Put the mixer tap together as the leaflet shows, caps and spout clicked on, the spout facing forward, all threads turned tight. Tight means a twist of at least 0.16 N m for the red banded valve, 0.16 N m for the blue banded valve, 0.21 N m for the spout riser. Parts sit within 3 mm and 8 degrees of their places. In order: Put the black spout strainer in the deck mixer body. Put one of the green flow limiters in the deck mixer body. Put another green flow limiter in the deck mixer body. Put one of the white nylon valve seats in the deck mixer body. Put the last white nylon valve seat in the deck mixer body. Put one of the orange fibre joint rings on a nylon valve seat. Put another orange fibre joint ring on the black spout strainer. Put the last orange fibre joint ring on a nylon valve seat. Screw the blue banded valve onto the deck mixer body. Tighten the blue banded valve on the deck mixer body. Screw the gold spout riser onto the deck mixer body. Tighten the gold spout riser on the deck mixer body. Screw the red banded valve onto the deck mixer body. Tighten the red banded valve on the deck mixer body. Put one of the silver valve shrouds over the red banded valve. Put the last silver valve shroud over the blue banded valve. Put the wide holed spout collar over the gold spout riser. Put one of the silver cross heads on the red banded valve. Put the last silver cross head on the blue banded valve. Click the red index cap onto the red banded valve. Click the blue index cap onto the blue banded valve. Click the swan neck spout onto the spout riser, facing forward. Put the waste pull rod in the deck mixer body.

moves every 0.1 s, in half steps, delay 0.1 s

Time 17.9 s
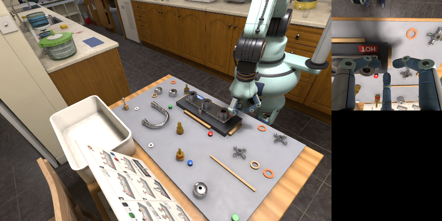C542 R556627382500600497517497402029t500477633i520511633m481511632e585498431

B502511500
B503518500
B504524501
B504529501
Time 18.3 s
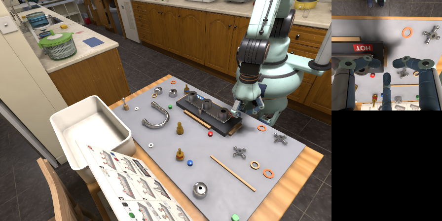C542 R559627376500600496517496402029t500477633i520511633m481511632e589497425

B505532500
B505533500
B505533500
B505532500
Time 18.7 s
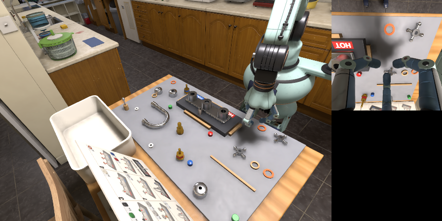C542 R567627363500600497517497402029t500477633i520511633m481511632e596497412

B505530500
B504526500
B504521500
B503515500
